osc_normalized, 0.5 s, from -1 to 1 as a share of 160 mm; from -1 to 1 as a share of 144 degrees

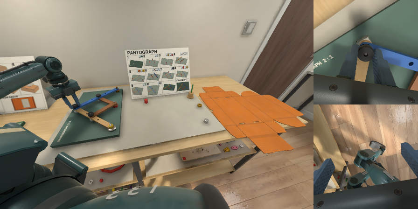R 247 -431 112, 0 0 -100, -84 -55 0, 110. L 328 604 71, 0 1 -100, 99 -15 0, 24. Base. Camera 108 34 417, 72 31 -63, 40 -92 0

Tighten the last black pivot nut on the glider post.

[0.000, 0.000, 0.000, 0.000, 0.000, 0.000, -1.00, 0.001, -0.001, 0.001, -0.002, 0.001, -0.424, 0.74, 0.000, 0.000, 0.000]
